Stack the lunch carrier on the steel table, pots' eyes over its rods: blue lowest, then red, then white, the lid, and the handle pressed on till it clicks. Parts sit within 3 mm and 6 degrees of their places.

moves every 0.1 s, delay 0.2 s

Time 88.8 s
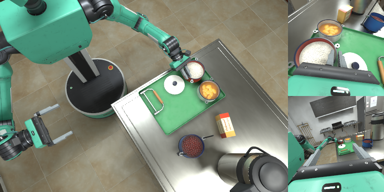C573 R424686282586507550549508413110e318748282 L565758354551559437423499436005e491769457

hold
L499488501
L499476501
L499464501
L499459501
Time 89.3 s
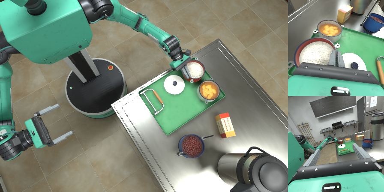C573 R424686282586507550549508413110e318748282 L565754354551559437423498436005e494768456

L499464501
L499473501
L499485501
hold
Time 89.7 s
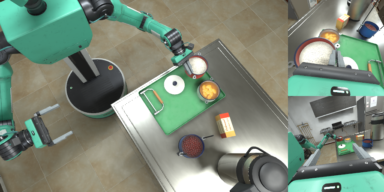C573 R424686283586507550549508413110e318748282 L565740354551559437423498436005e502764454

hold
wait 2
L498498500
hold
hold
